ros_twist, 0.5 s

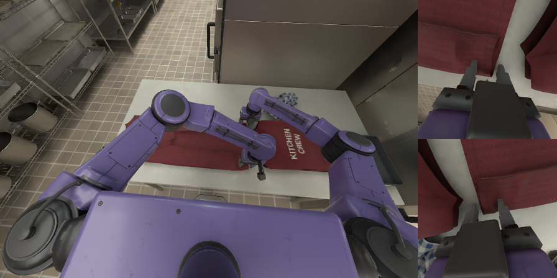R 567 -155 21, 0 8 -100, -1 100 8, 46. L 337 -154 21, 0 7 -100, 0 -100 -7, 46. Base. Head 5 62. Camera 114 6 675, 47 4 -88, 9 -100 0

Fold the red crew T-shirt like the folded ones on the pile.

right_twist: {linear: {x: 0.000, y: 0.002, z: -0.012}, angular: {x: 0.00, y: 0.00, z: 0.00}}
right_gripper: {position: 0.046}
left_twist: {linear: {x: 0.000, y: 0.001, z: -0.008}, angular: {x: 0.00, y: 0.00, z: 0.00}}
left_gripper: {position: 0.046}
cmd_vel: {linear: {x: 0.000, y: 0.000}, angular: {z: 0.000}}
head: {pan: 0.00, tilt: 0.00}
